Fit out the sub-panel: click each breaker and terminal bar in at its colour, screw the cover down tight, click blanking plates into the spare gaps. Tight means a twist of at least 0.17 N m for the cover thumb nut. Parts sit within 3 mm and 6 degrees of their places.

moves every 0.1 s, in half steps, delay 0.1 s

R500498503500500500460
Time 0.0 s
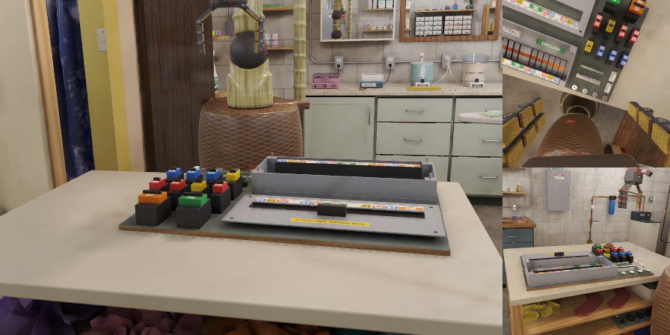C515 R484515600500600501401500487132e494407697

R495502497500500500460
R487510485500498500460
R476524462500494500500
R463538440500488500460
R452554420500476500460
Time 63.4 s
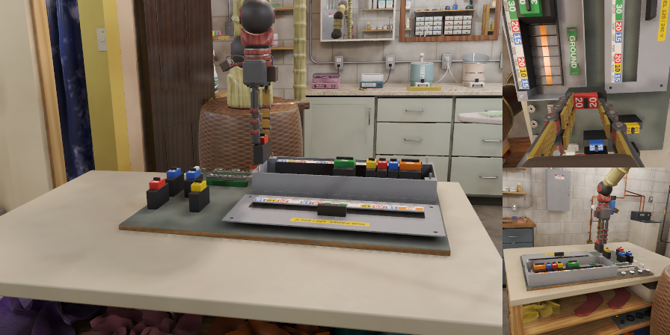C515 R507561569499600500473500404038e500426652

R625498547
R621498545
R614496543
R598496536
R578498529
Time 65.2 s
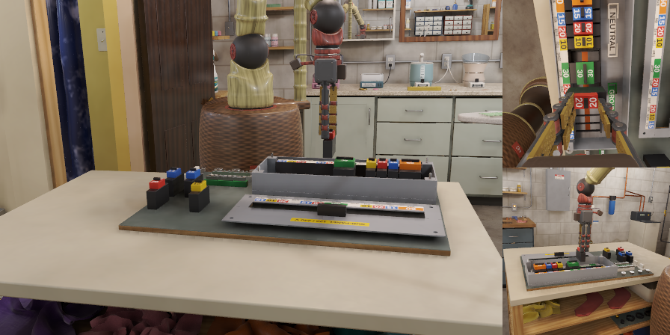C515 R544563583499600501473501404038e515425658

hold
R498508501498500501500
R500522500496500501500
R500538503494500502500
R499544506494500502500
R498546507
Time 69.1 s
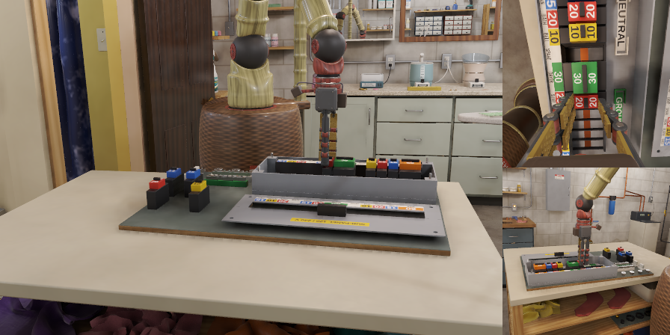C515 R544580583498600501473500404040e519433649

R498524501
R498534501
R497536503
R497540503
R497542503498500501500
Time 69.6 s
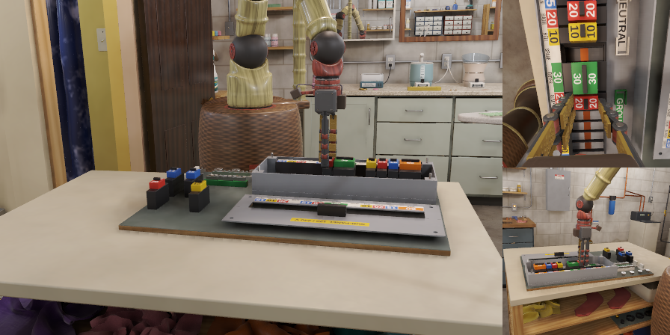C515 R544581583499600501473501404040e519435647

R497540503
R498528501
R498510501
R497498500
R497492500
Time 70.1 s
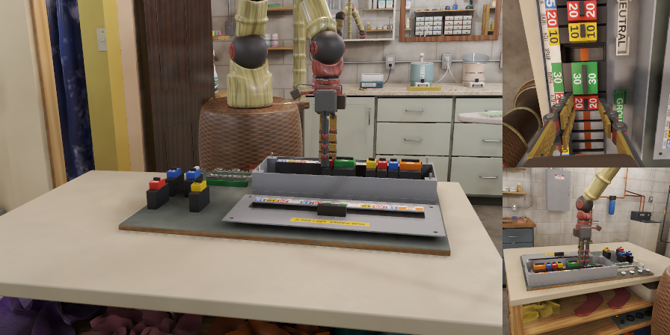C515 R544581583499600501473501404040e519434648

R497490500
hold
hold
hold
R497496503500500500500
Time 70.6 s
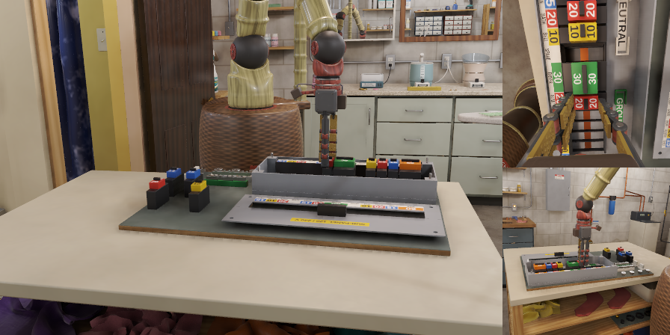C515 R544581583499600501473501404040e519434649

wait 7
R497496503500500500509
hold
hold
hold
hold
hold
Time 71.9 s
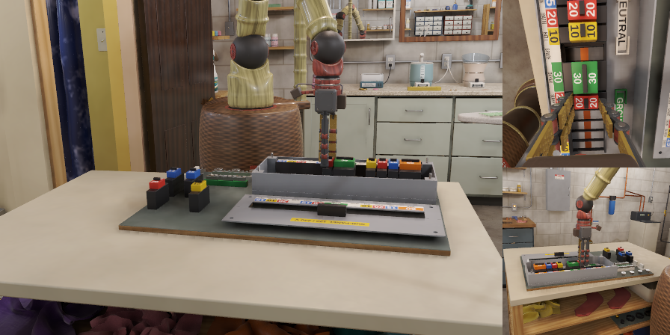C515 R544581583499600501473501404049e519434649

R500494500
R500476500
R492458499497500500503
R462448498
R425454495
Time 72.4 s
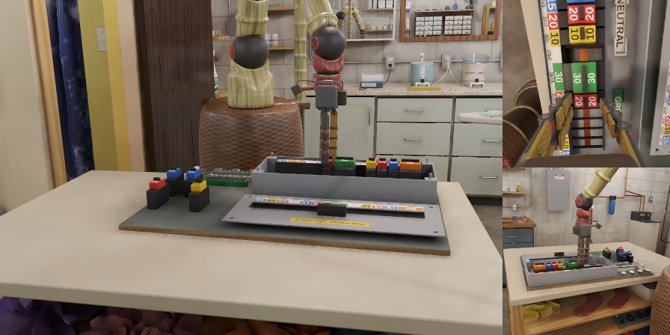C515 R543576582499600500473500404049e517430652

R389472488
R368490488
R359498487
R359498487
R359498487501500502500
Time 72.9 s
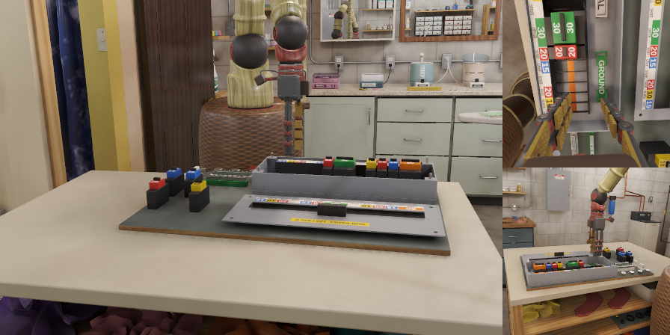C515 R514572579500600500473500404052e502427653

R359498487
R358498486
R359498487
R362498487
R369498489
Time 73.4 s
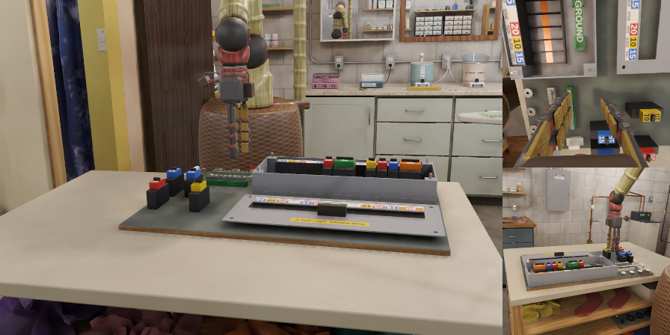C515 R480572576500600501473501404052e487429650

R389502491
R413506492
R444514495500500500500
R472516497
R490510501
